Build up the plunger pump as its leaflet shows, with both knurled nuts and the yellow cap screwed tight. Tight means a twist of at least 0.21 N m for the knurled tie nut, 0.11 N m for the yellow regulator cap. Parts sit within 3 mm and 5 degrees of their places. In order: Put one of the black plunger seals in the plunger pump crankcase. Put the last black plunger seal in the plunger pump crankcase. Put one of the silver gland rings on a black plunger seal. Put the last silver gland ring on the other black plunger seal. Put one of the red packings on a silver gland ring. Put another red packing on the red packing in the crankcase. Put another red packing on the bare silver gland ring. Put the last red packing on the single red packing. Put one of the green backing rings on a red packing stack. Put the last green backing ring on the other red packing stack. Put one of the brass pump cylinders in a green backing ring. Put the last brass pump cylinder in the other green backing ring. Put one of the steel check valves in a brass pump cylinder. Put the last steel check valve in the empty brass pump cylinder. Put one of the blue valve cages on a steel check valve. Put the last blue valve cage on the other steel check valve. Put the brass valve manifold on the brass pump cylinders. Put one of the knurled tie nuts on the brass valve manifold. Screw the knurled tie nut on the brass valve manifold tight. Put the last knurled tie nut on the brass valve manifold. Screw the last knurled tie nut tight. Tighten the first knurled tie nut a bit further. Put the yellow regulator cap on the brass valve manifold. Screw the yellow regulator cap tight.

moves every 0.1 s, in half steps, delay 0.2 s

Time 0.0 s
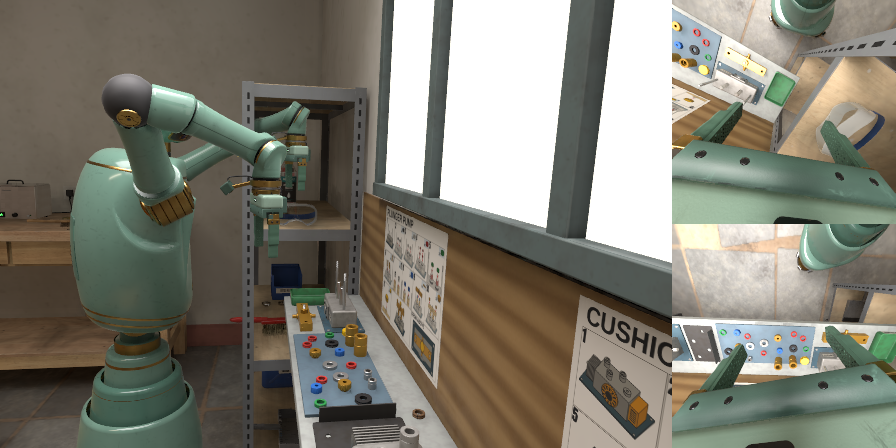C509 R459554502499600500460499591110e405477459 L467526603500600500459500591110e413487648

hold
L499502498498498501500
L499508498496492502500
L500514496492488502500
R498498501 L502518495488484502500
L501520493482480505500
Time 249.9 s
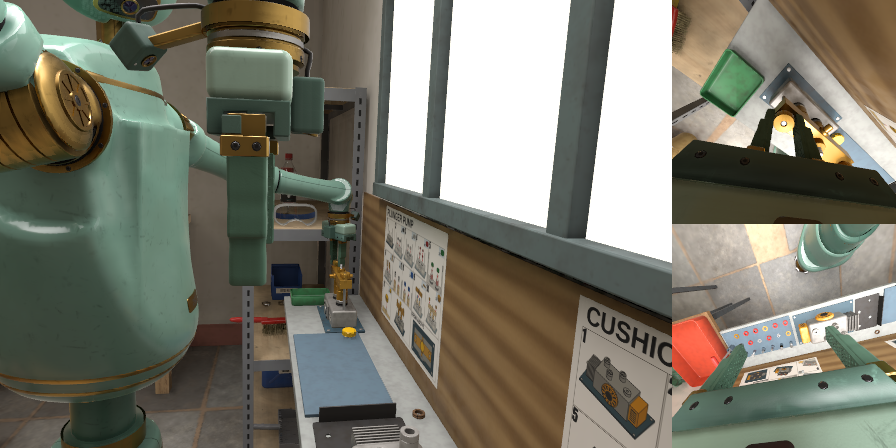C509 R483516331499600501490499600110e420434308 L500583586499600501562501422026e437512553

L502498499500458500511
L502498499500416500500
L499500498500402500500
L497500499499400498500
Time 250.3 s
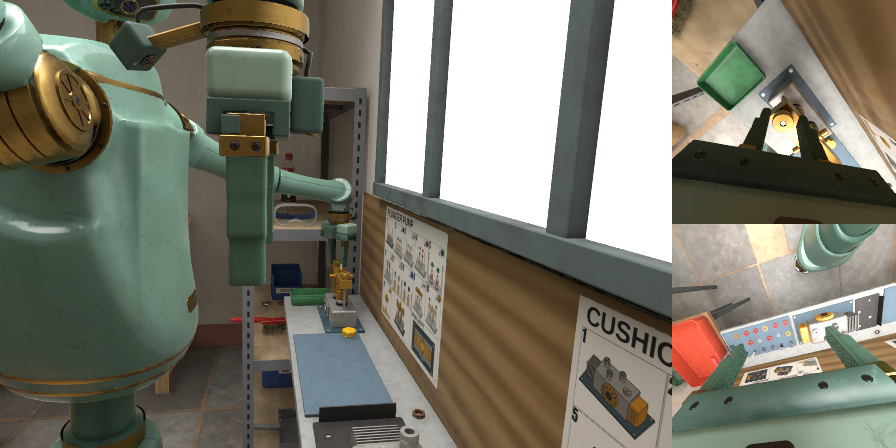C509 R483516331499600501490499600110e420434308 L500583586499600501583502444037e438512553

L498500501499400498500
L498500501500402500500e502490504
L500500500500402500500
L500498500499402498500
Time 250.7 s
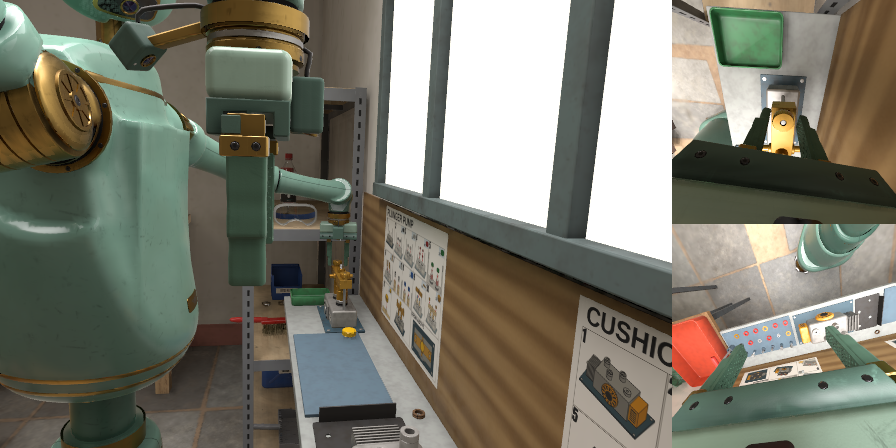C509 R483516331499600501490499600110e420434308 L500583586499600501600501507037e437512554

L500498500499400498500
L497498499497400499500
L499500498497402499500
L500500500500402500500
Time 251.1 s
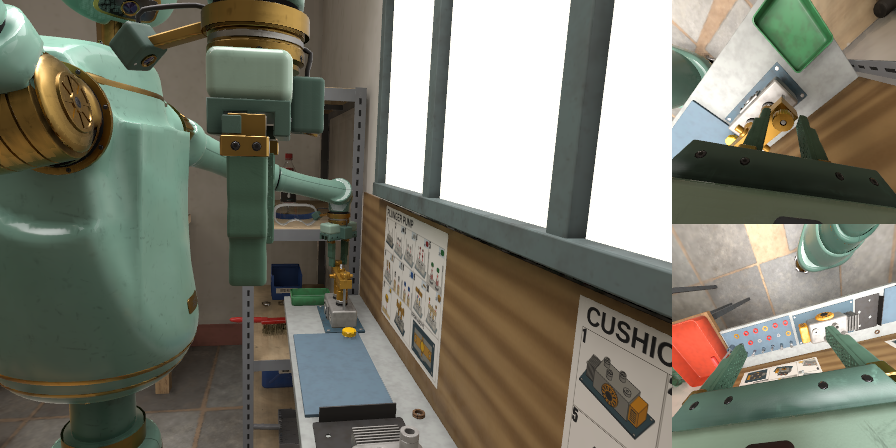C509 R483516331499600501490499600110e420434309 L500583586499600502568499573037e437510554

L500500500500402500500
L499498498499402498500
L499498498499402498500
L498500501500408500500
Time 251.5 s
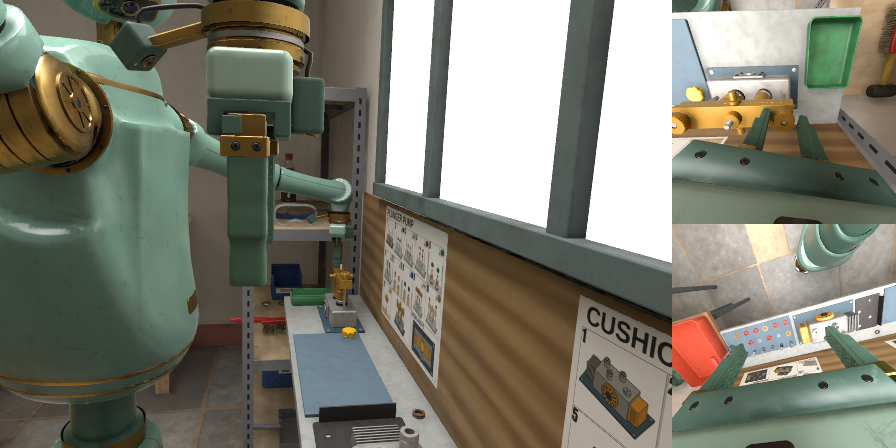C509 R484516331499600501490499600110e420434308 L500583586499600502500498600037e438510554

L500500500498442501500
hold
hold
hold
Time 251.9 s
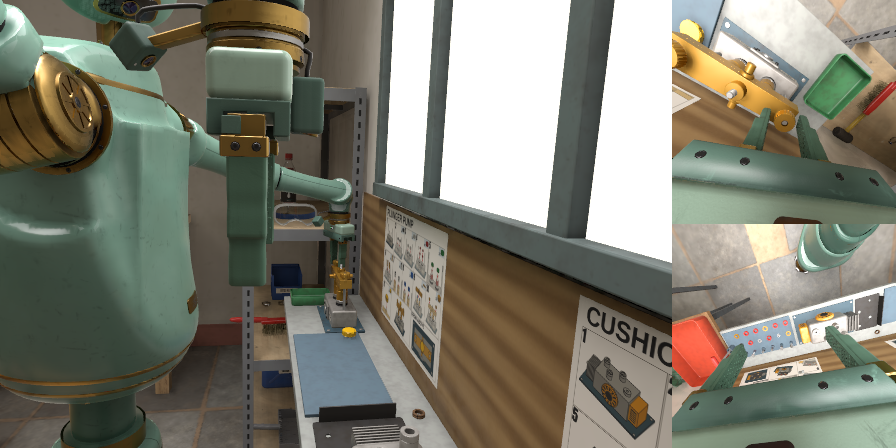C509 R483516331499600501490499600110e420434308 L500583586499600501449498586037e438510554

L498500501502542499463e499496503
L498500501502582499500
L500498500500598500500
L500498500501598502500
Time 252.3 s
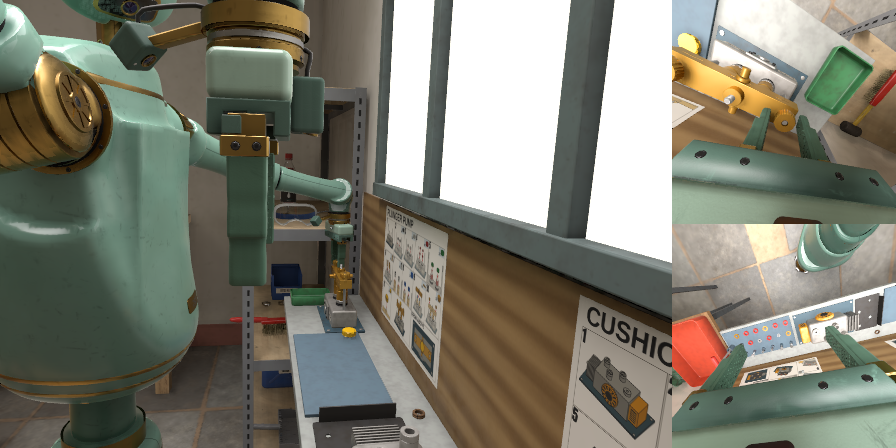C509 R483516331499600501490499600110e420434308 L500583586499600502469498595037e438509554

L500500500501598502500
L499500498501598502500
L498500501500600500500
L498500501500600500500
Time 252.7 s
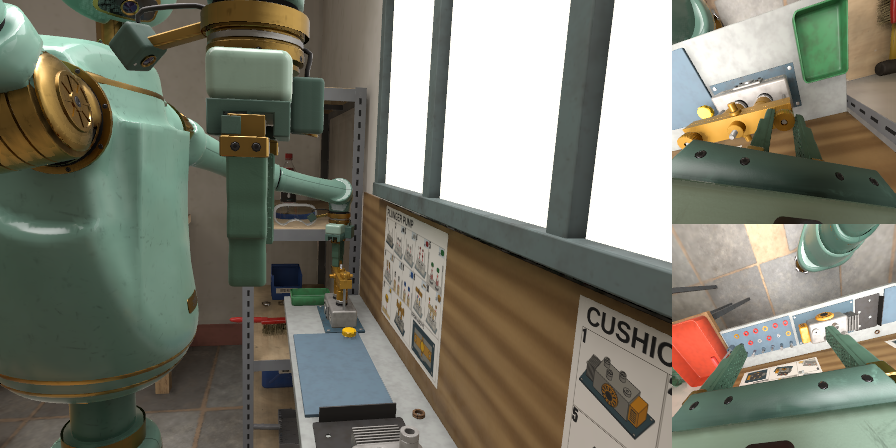C509 R483517331499600501490499600110e420434308 L500583586499600501541499591027e438510554

L498500501503598501500e501500502
L501500502503598501500
L501500502503600501500
L501500502500598500500
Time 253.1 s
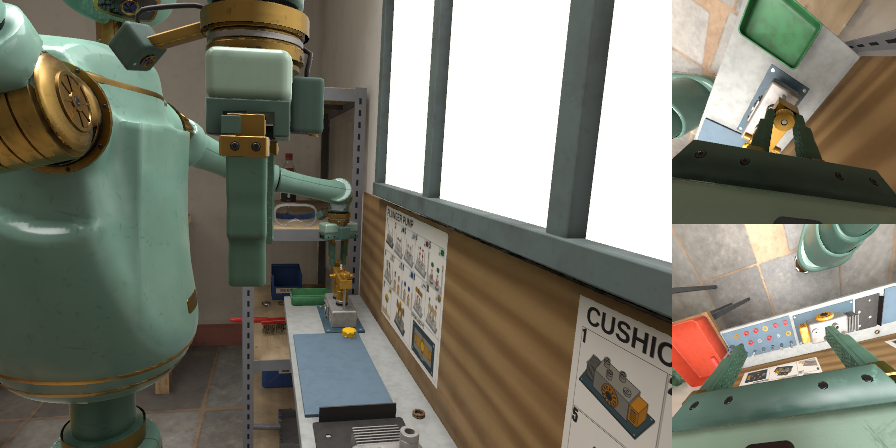C509 R483516331499600501490499600110e420434308 L500583585499600501592501538026e437511554

L501500502500598500500
L501500502502598499500
L501500502502598499500
L501500502501592502500e504496500
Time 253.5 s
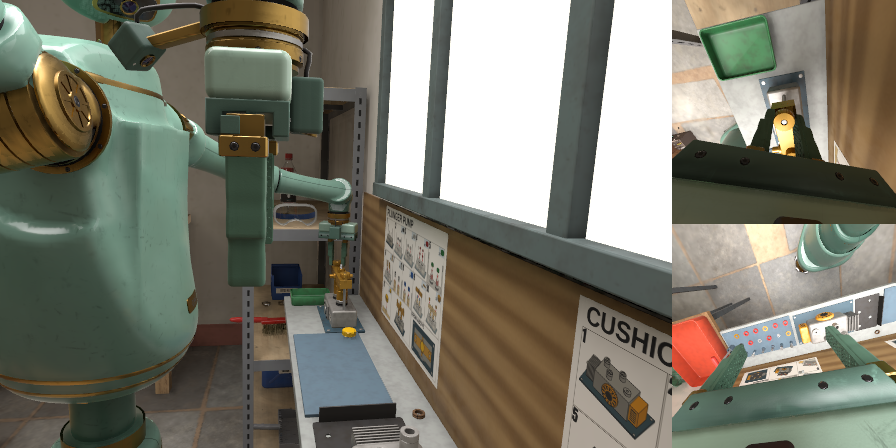C509 R483516331499600501490499599110e420434308 L500583585499600501594501466026e437512554

L503500501500558500500
L503500501502522499500
hold
hold
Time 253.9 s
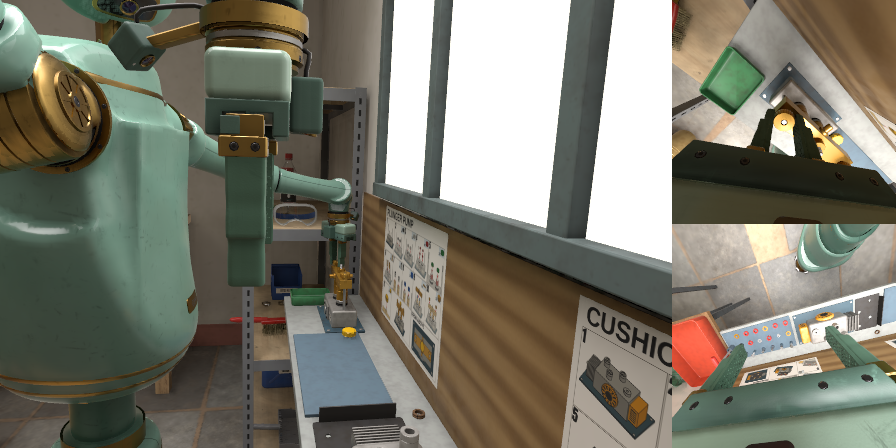C509 R483517331499600501490499599110e420434308 L499583585499600501563502422026e437511554

L503500501500498500500
hold
hold
L503500501500498500511
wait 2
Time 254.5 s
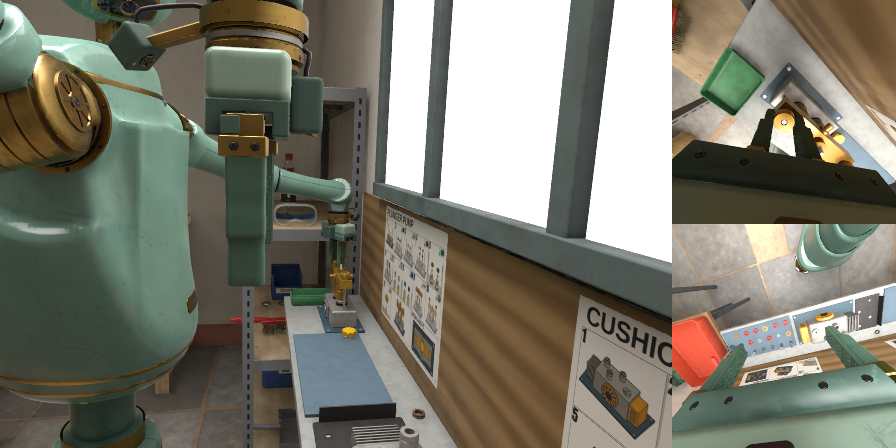C509 R483516331499600501490499600110e420434308 L500583585499600501562502422027e437511554

hold
L500498500500492500500
L500498500500456500500
L500500500499418498500
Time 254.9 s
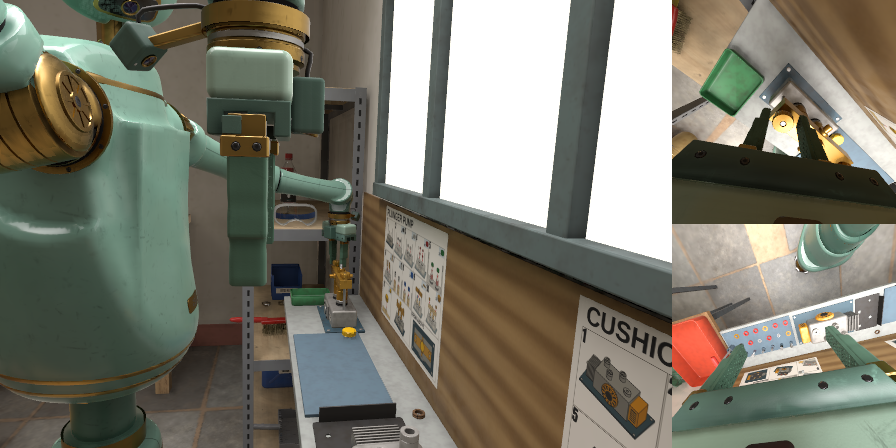C509 R483516331499600501490499600110e420434308 L500583586499600501564502424037e438511554

L500500500499402498500
L497498499500398500500
L499498498500396500500
L500500500499396498500
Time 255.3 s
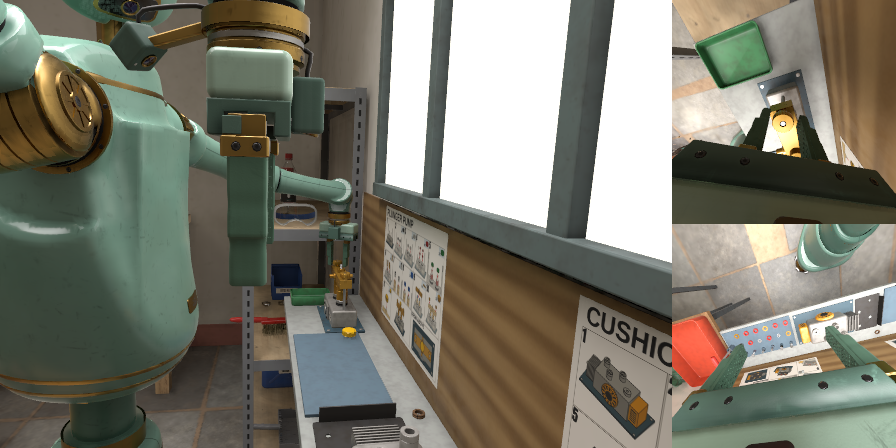C509 R483516331499600501490499600110e420434308 L500583586499600501596501472037e438511554

L500500500499398498500
L498500501500398500500
L500498500500398500500
L499498498499398498500
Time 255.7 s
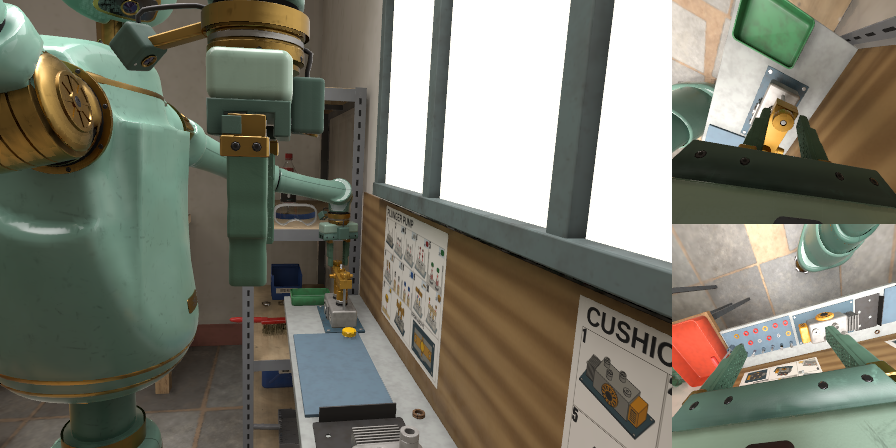C509 R483516331499600501490499600110e420434308 L500583586499600501588500548037e437511554

L499500498499398498500e502492504
L498500501498396501500
L500498500497396499500
L499500498499398498500
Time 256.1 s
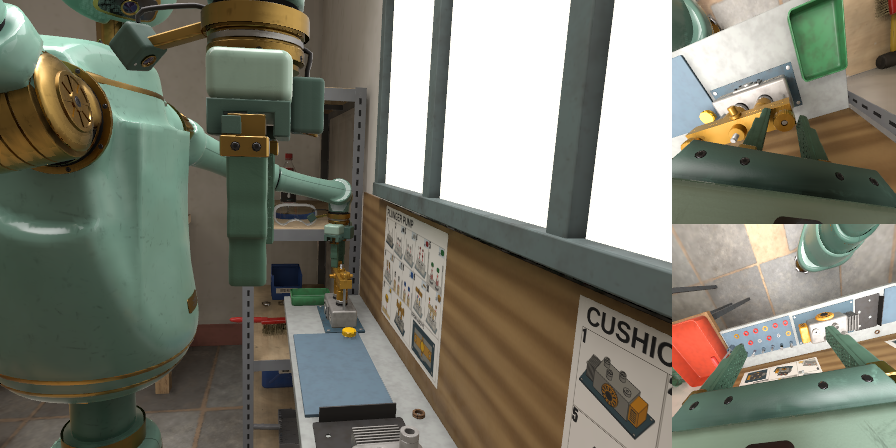C509 R483516331499600501490499600110e420434308 L500583586499600502529499596037e437510554

L497500499500398500500
L498498501500398500500
L500498500499398498500
L500500500499396498500
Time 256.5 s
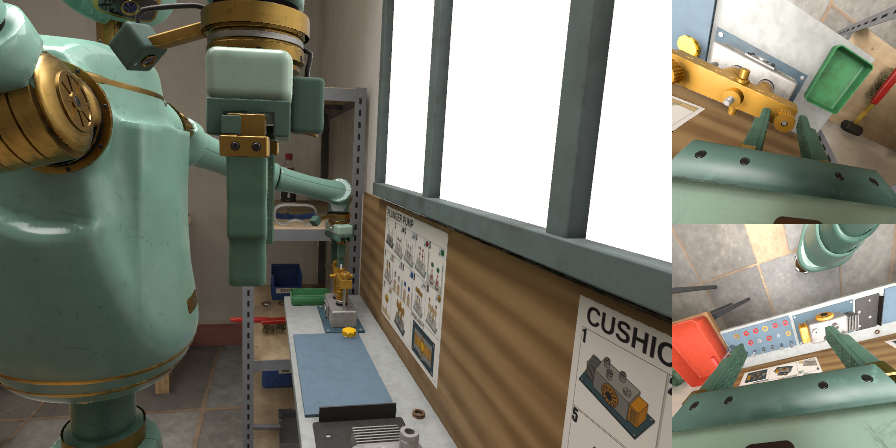C509 R483516331499600501490499600110e420434308 L500583586499600502453498588037e438509554

L500500500499398498500
L500498500499404498500e504492503
L500498500500440500500
hold
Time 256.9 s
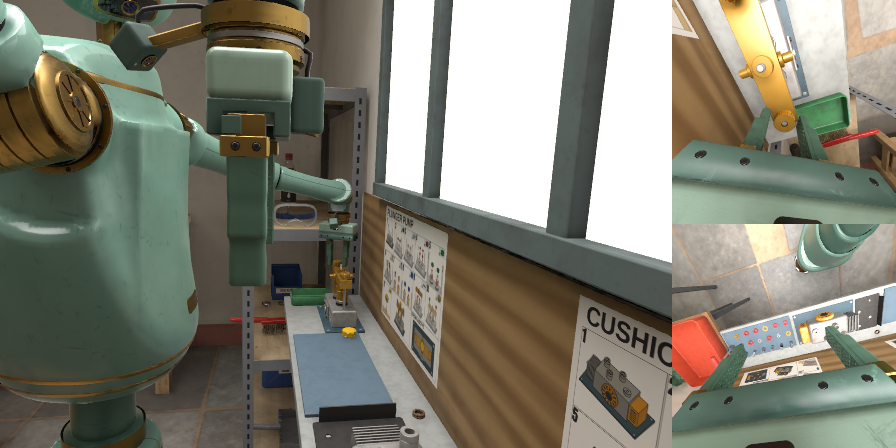C509 R483516331499600501490499600110e420434308 L500583586499600502405499531037e438509554

L499500498500498500500
hold
hold
L498500501500500500463
hold
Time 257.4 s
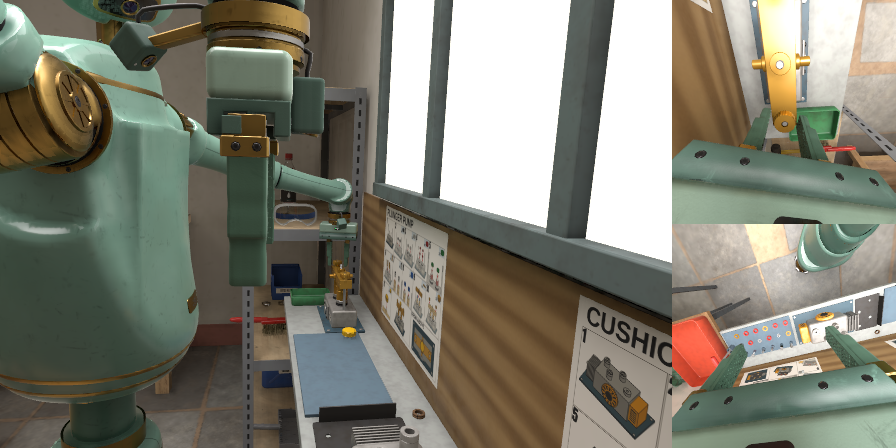C509 R483516331499600501490499600110e420434308 L500583586499600502401499514037e438508554

hold
hold
L500498500500508500500
L502498499500544500500
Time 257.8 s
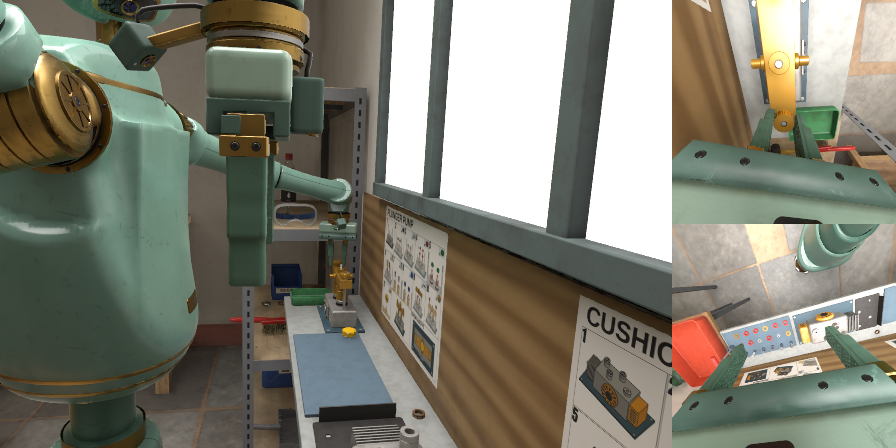C509 R483516331499600501490499600110e420434308 L500583586499600502401499514027e438508554

L502498499500582500500
L500498500500600500500
L500498500501602502500
L502498499501602502500
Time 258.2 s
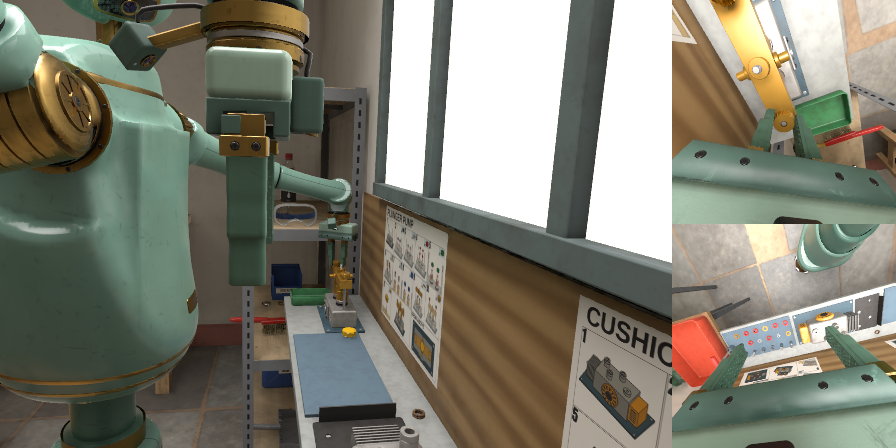C509 R483516331499600501490499599110e420434308 L500583586499600501415499553027e438508554

L502498499501604502500
L502498499501604502500
L502498499503602501500e503500501
L502498499503602501500
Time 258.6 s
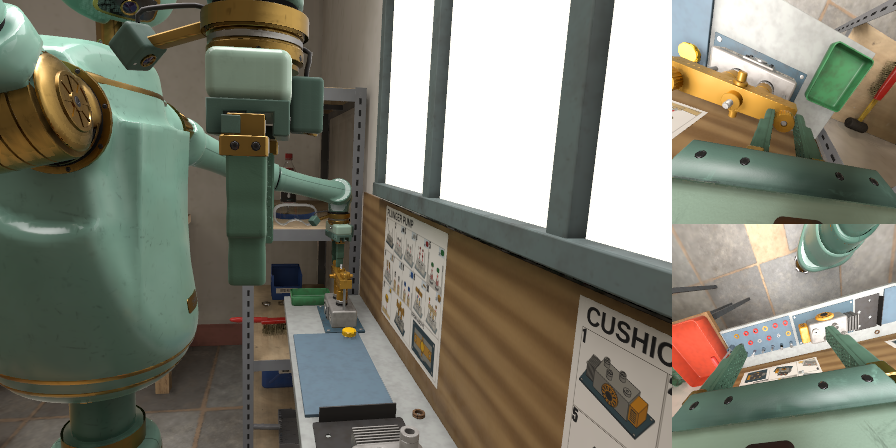C509 R483516331499600501490499600110e420434308 L500583586499600501486499599027e438510554

L502498499503604501500
L502498499503602501500
L502498499502602499500
L502498499502604499500
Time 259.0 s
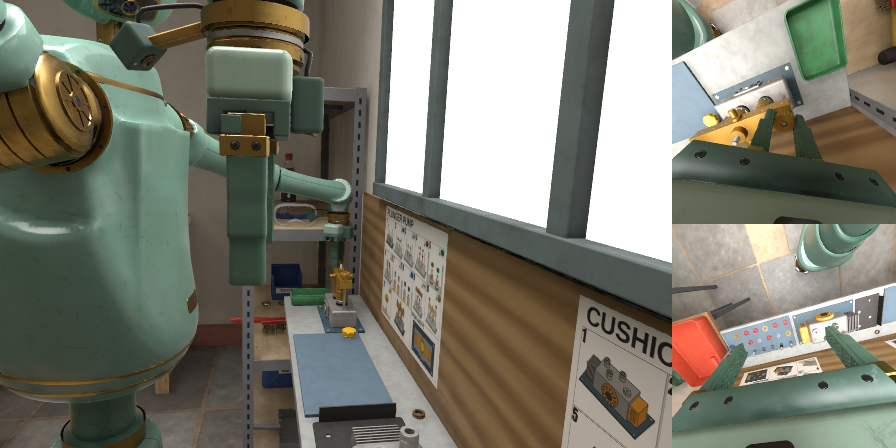C509 R483516331499600501490499600110e420434308 L500583586499600501552500586027e438510554

L502498499502604499500
L502498499502604499500e499496503
L501498502503604501500
L501498502502604499500
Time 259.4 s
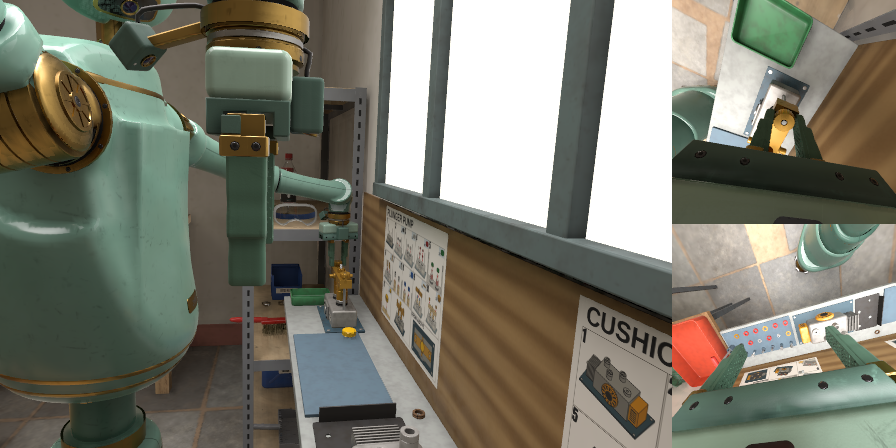C509 R483516331499600501490499600110e420434308 L500583585499600501597501525027e437511554

L501498502500606500500
L503498501500606500500
L502498499500598500500
L499498498501562502500
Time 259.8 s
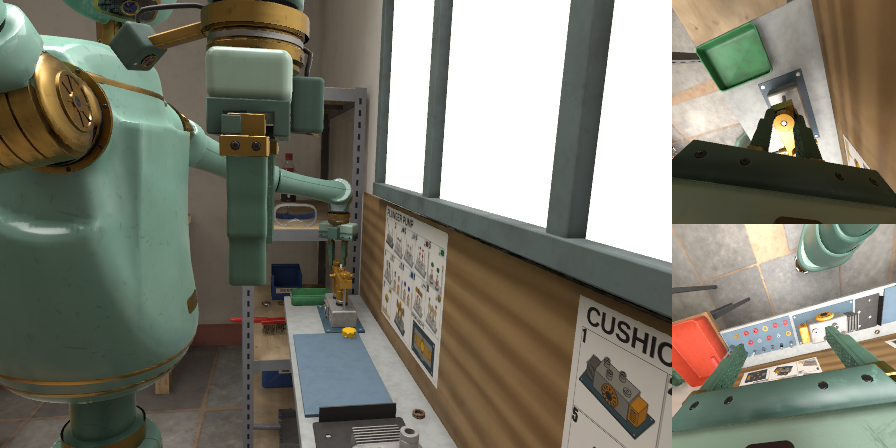C509 R483516331499600501490499600110e420434308 L500583586499600501587502450027e437511554

L499498498502524499500
hold
hold
hold
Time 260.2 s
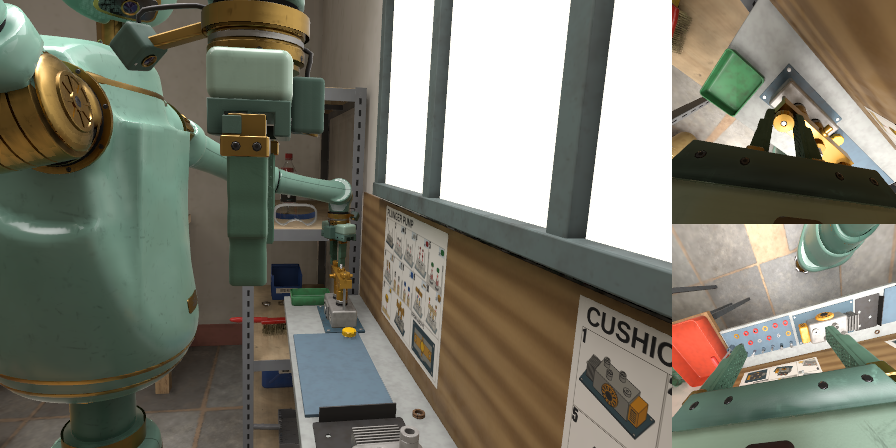C509 R483516331499600501490499600110e420434308 L500583586499600502563502422027e437512554

hold
hold
L502500499498500501514
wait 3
L497488499
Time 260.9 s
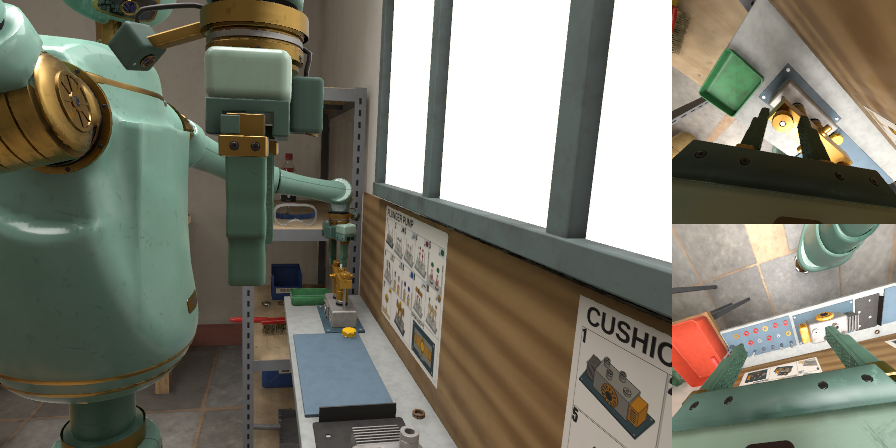C509 R483516331499600501490499600110e420434308 L500583586499600501563501422041e438512553

L497466499
L497454495500484500500
L498454480500458500500
L499462473500436500500
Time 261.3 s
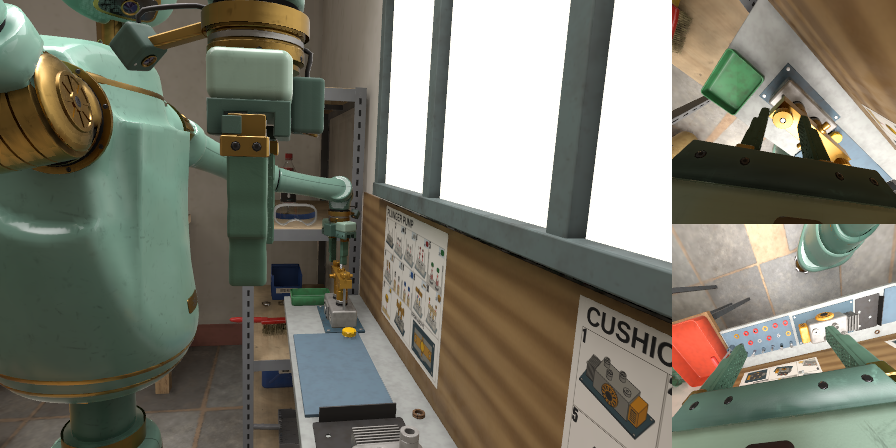C509 R483516331499600501490499600110e420434308 L500580586499600501563501422041e437511554

L499478473500424500500
L498490476498418501500
L498494476497416499500
L497494477499416498500e490484507
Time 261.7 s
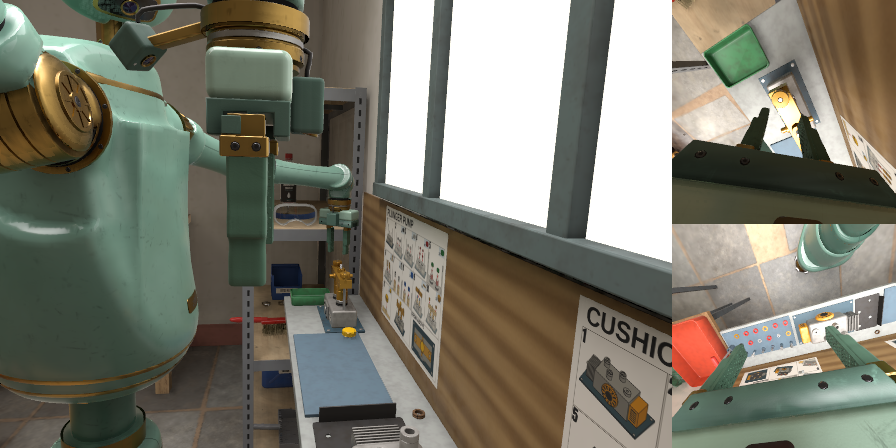C509 R483516331499600501490499600110e420434308 L500572581499600502590502456041e433507557

L497496477500414500500
L498496476498414501500
L499498478497416499500
L499498478499416498500
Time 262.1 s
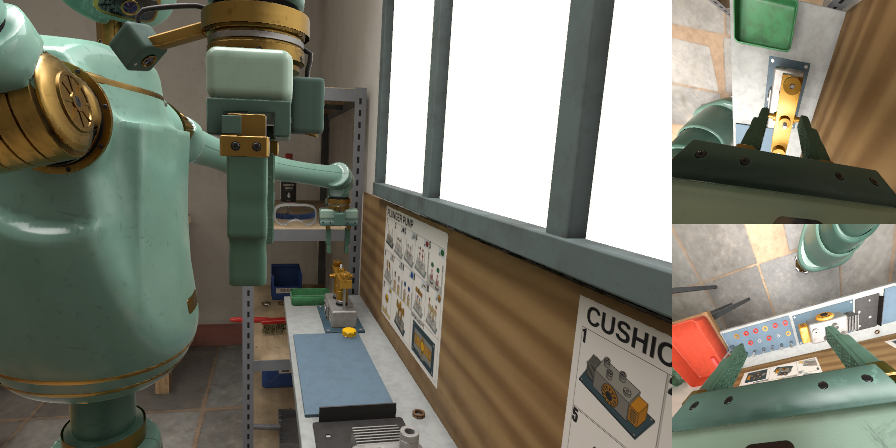C509 R483516331499600501490499600110e420434308 L500571576499600502598500518041e431505558

L498498476500416500500
L500500475500414500500
L501500477498414501500
L501500477497416499500
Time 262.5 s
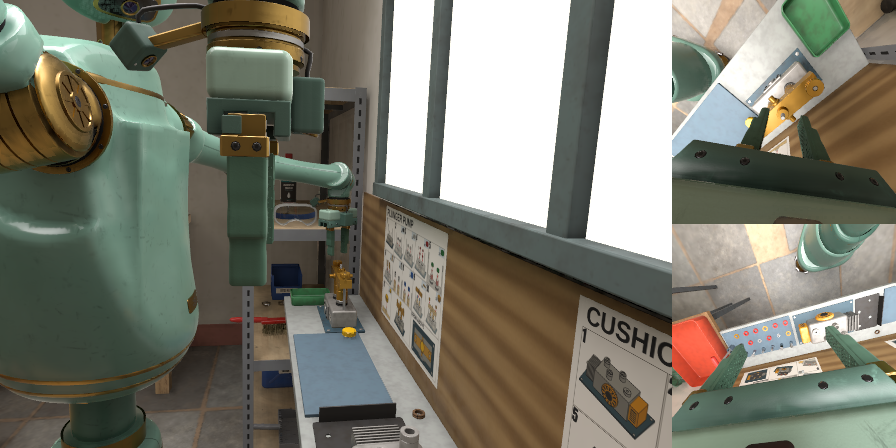C509 R483516331499600501490499600110e420434308 L500571571499600502568499573041e430504558

L501500477499416498500
L501500477500416500500
L504500478500416500500
L504502478499416498500
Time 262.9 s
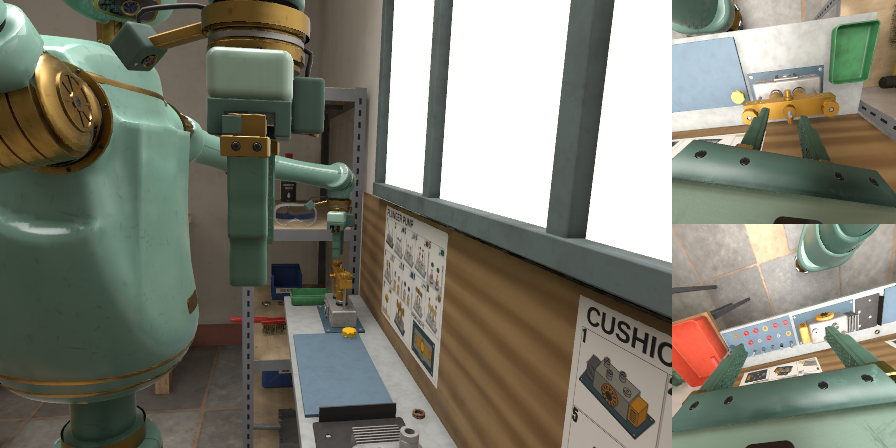C509 R484516331499600501490499600110e420434308 L500571566499600502510499599041e430503558

L504504478499414498500
L504504478497414499500
L506504477497416499500
L508504477500416500500
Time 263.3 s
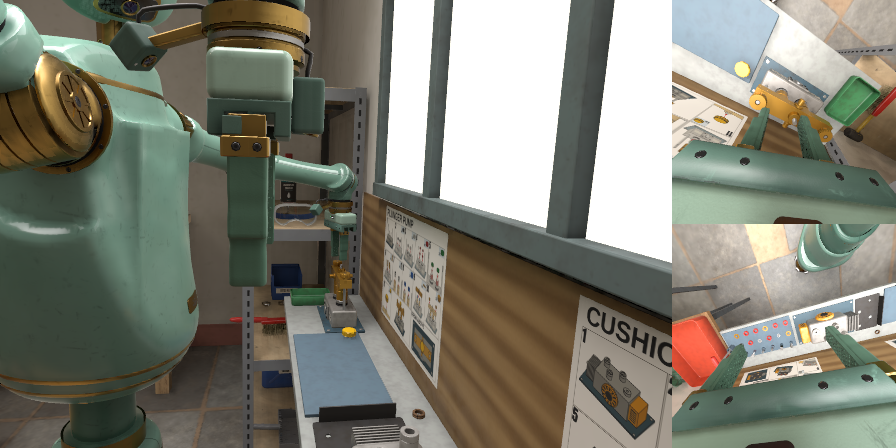C509 R484516331499600501490499600110e420434308 L501572561499600502448498586041e430503558

L511504478500416500500
L513510477500418500500
L516520475500420500500e519502492
L516526480499438498500
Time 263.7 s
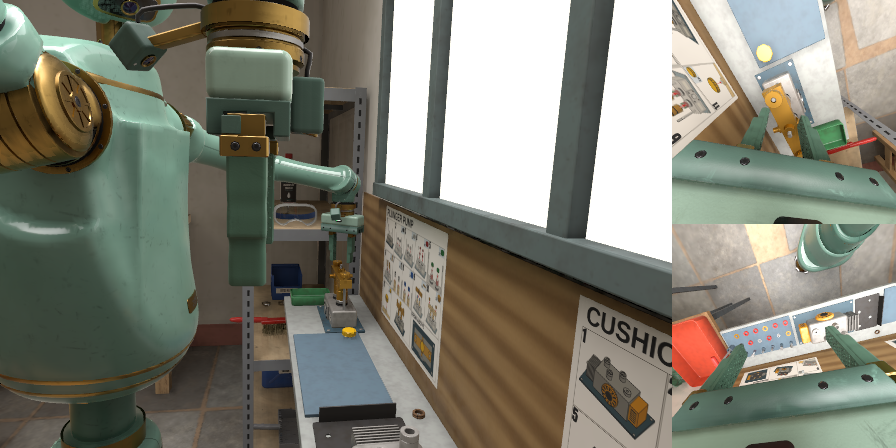C509 R483516331499600501490499600110e420434308 L503573556499600501407499538041e432504557

L510532490499468498500
L503534496
L500530500
L500520500
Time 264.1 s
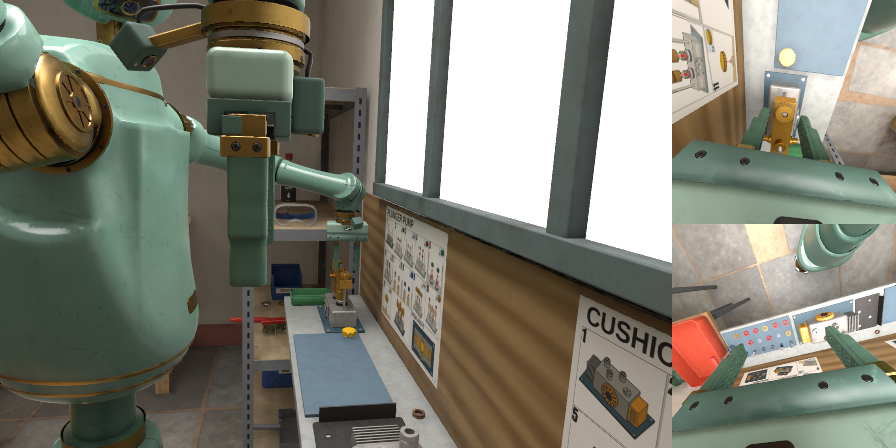C509 R484517331499600501490499600110e420434308 L506578552499600501400499494041e437505556

hold
hold
hold
hold
